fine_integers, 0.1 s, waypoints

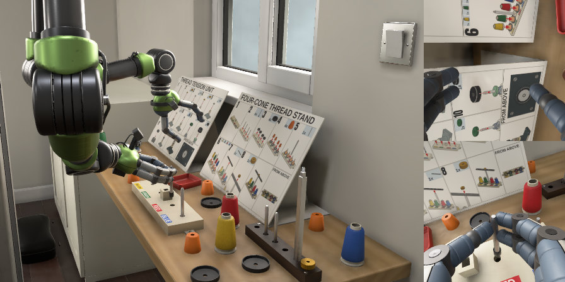R 311 -19 122, 92 -8 -39, -14 -98 -12, 1, tips 0 -9 144, 12 9 146, -12 9 147. L 463 300 152, 64 0 -76, -76 0 -64, 81, tips 0 50 146, 12 -48 147, -12 -48 147. Base. Camera 28 -1095 513, 33 90 -27, 94 -34 1
31099,-1891,12164,-25864,2837,-17172,127,0,-936,14439,1151,913,14600,-1151,888,14656,46265,29985,15202,-18135,18173,-6617,8095,0,4993,14577,1151,-4812,14697,-1151,-4812,14697,0,0,0

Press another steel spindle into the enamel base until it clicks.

31281,-1461,10414,-25793,2433,-16919,0,0,484,13723,1151,-244,14060,-1151,-267,14076,46246,30019,15204,-18133,18270,-6539,8128,0,4987,14605,1152,-4850,14696,-1151,-4850,14696,16,-1,-1
